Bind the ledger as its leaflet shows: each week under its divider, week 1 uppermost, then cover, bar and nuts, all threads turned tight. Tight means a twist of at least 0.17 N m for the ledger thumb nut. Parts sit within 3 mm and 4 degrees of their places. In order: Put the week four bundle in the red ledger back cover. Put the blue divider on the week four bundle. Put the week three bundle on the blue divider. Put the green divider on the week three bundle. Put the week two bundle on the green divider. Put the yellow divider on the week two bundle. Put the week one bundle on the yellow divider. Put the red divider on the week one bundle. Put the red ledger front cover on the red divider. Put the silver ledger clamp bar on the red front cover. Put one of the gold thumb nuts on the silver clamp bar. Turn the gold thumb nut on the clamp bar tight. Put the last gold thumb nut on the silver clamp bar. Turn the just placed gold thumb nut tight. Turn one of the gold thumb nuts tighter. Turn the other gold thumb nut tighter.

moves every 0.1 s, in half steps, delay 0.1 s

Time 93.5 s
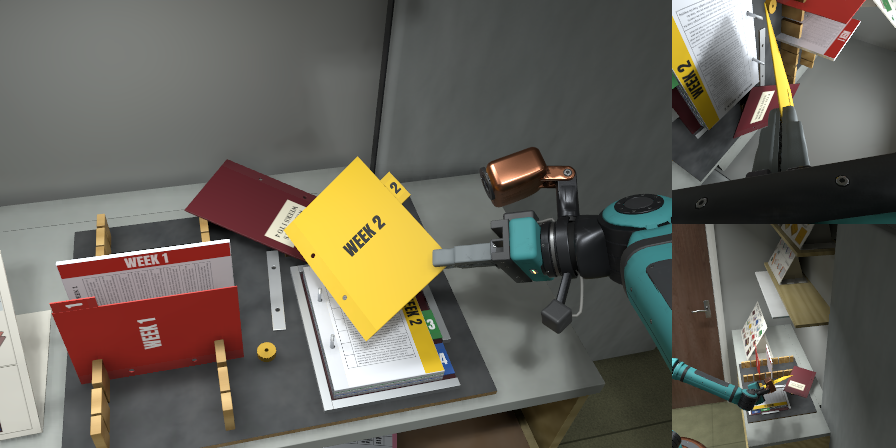C545 R540650385413541526452419466000

R506542436467536555500
R501536444472530548500
R498534456477524537500
R497532467484516527500
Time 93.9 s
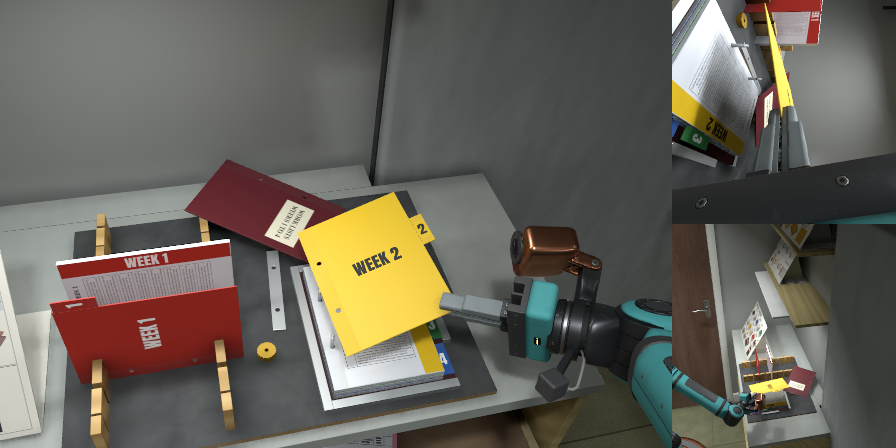C545 R541658374410517541478403492000

R499524479489510517500
hold
hold
hold
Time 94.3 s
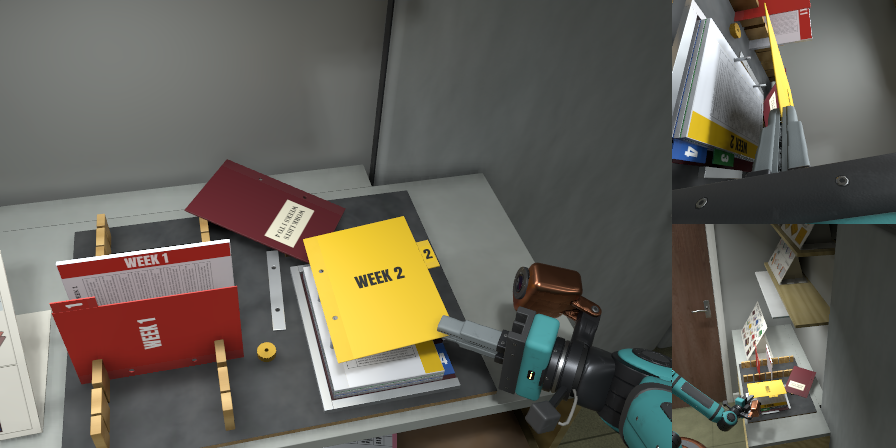C545 R541662371411511545488401499000

hold
R499524501503502500500
R497546506
R497558506
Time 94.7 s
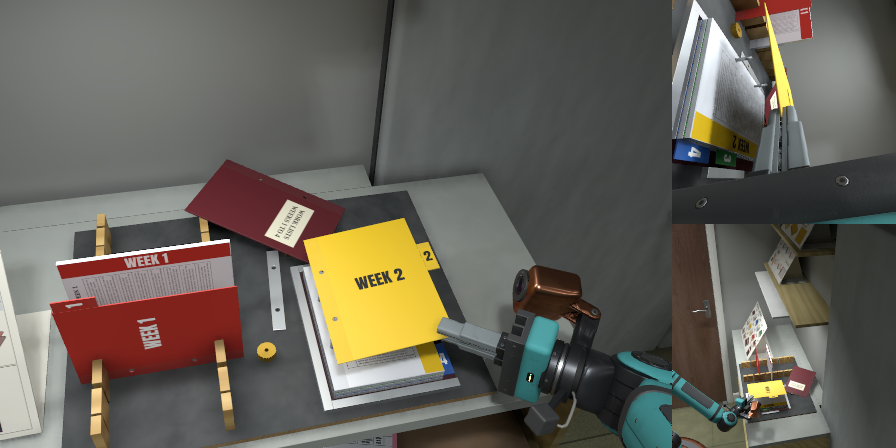C545 R541665371412511546488401499000

R499550504
R500536500
R500526497
R500520497
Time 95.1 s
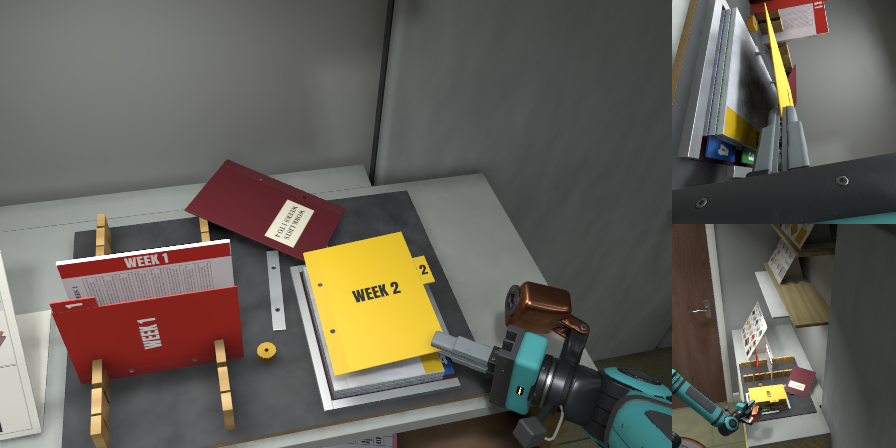C545 R540672372412510546488401499000

R500516497
R501514499
R503512500
R500508497
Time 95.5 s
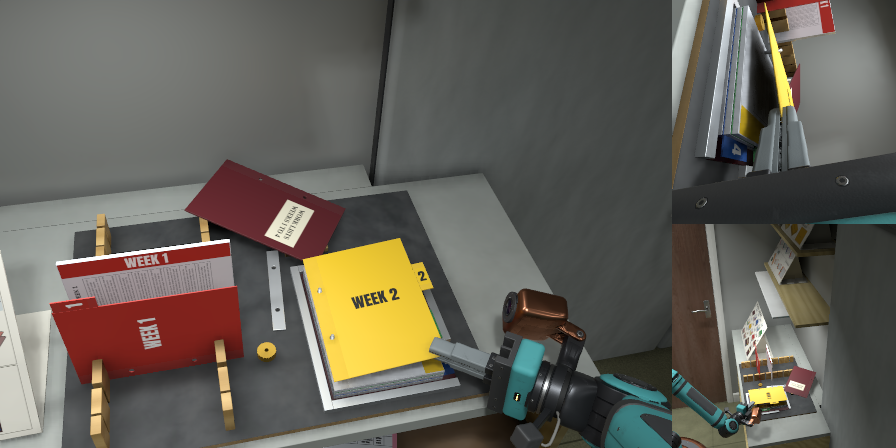C545 R540675372412510546488401499000

R500506494
R500504494
R501504496
R501504499
